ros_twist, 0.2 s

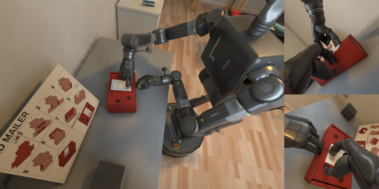R 481 -99 852, -1 -9 -100, 21 97 -9, 46, tips 15 16 125, 24 77 126, 6 78 125, -10 40 66, -21 39 60. L 422 -71 812, 71 16 -68, -70 6 -71, 17, tips 15 -30 125, 24 -63 125, 6 -62 125, -10 -40 66, -21 -39 60. Base. Camera 554 431 1503, -17 -54 -83, -98 15 10

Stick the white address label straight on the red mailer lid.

right_twist: {linear: {x: 0.005, y: -0.003, z: 0.027}, angular: {x: 0.00, y: 0.00, z: 0.00}}
right_gripper: {position: 0.050}
right_thumb: {thumb_x: 0.000, thumb_y: -0.008, thumb_z: 0.000}
right_index: {index_x: 0.000, index_y: 0.008, index_z: -0.001}
right_middle: {middle_x: 0.000, middle_y: 0.000, middle_z: 0.000}
right_ring: {ring_x: 0.000, ring_y: 0.000, ring_z: 0.000}
right_little: {little_x: 0.000, little_y: 0.000, little_z: 0.000}
left_twist: {linear: {x: -0.111, y: 0.069, z: 0.042}, angular: {x: 0.00, y: 0.00, z: 0.00}}
left_gripper: {position: 0.038}
left_thumb: {thumb_x: 0.000, thumb_y: 0.048, thumb_z: 0.000}
left_index: {index_x: 0.000, index_y: -0.048, index_z: 0.000}
left_middle: {middle_x: -0.001, middle_y: -0.058, middle_z: -0.001}
left_ring: {ring_x: 0.000, ring_y: 0.000, ring_z: 0.000}
left_little: {little_x: 0.000, little_y: 0.000, little_z: 0.000}
cmd_vel: {linear: {x: 0.000, y: 0.000}, angular: {z: 0.00}}
